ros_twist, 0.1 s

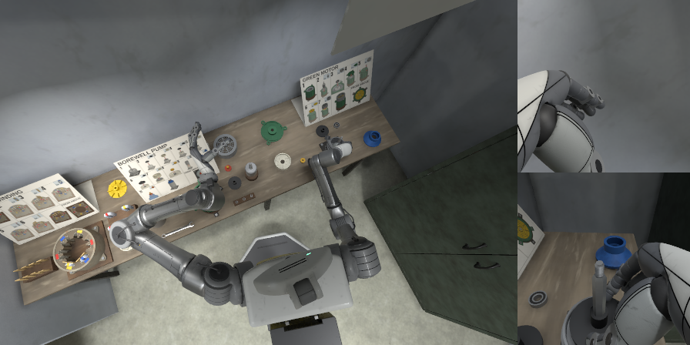R 621 -413 100, 53 -3 -85, -6 -100 0, 25, tips 14 23 133, 16 81 135, 6 47 78, -11 45 68. L 586 179 553, 78 -62 7, -62 -78 1, 104, tips 9 10 133, 25 -112 135, 7 -113 135, -11 -113 131. Base. Camera 161 82 1436, 28 -4 -96, -19 -98 -1

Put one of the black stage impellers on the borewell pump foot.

right_twist: {linear: {x: -0.031, y: 0.002, z: 0.046}, angular: {x: 0.00, y: 0.00, z: 0.00}}
right_gripper: {position: 0.027}
right_thumb: {thumb_x: 0.004, thumb_y: 0.027, thumb_z: -0.002}
right_index: {index_x: 0.000, index_y: 0.000, index_z: 0.000}
right_middle: {middle_x: 0.000, middle_y: 0.000, middle_z: 0.000}
right_ring: {ring_x: 0.000, ring_y: -0.013, ring_z: 0.011}
left_twist: {linear: {x: 0.000, y: 0.000, z: 0.000}, angular: {x: 0.00, y: 0.00, z: 0.00}}
left_gripper: {position: 0.104}
left_thumb: {thumb_x: 0.000, thumb_y: 0.000, thumb_z: 0.000}
left_index: {index_x: 0.000, index_y: 0.000, index_z: 0.000}
left_middle: {middle_x: 0.000, middle_y: 0.000, middle_z: 0.000}
left_ring: {ring_x: 0.000, ring_y: 0.000, ring_z: 0.000}
cmd_vel: {linear: {x: 0.000, y: 0.000}, angular: {z: 0.00}}
